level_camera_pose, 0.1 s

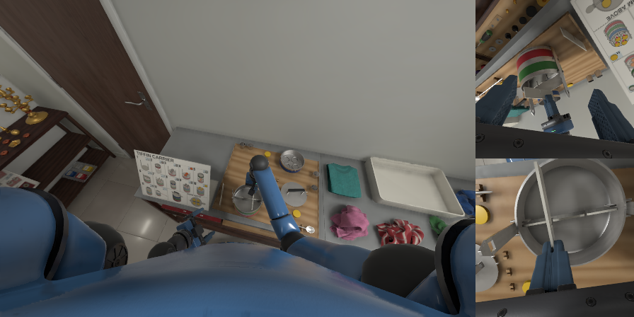R 85 785 319, -1 99 -10, -99 0 15, 2. L -134 698 142, 36 74 57, -47 -38 80, 94. Base. Camera 940, 0 84 55, 100 0 0
R521696330499599490401500515002 L467675285536574557453462580094 B500500500

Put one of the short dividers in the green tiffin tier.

R521698330499599490401500515000
